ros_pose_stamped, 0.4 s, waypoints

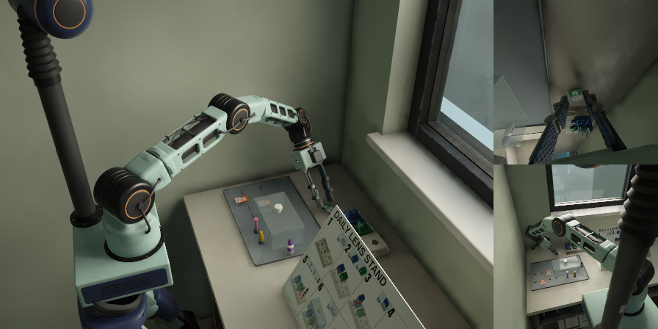R 649 212 39, 19 -51 -84, 94 35 0, 35. Base. Camera 63 -978 1110, 22 79 -58, 96 -29 -4
pose: {position: {x: 0.6486, y: 0.2124, z: 0.0390}, orientation: {x: 0.545, y: 0.789, z: -0.162, w: 0.233}}
gripper: {position: 0.0352}
base: {forward: 0.0000, left: 0.0000, turn_left: 0.000}

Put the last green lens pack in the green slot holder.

pose: {position: {x: 0.6485, y: 0.2125, z: 0.0263}, orientation: {x: 0.544, y: 0.790, z: -0.161, w: 0.233}}
base: {forward: -0.0001, left: 0.0000, turn_left: 0.000}
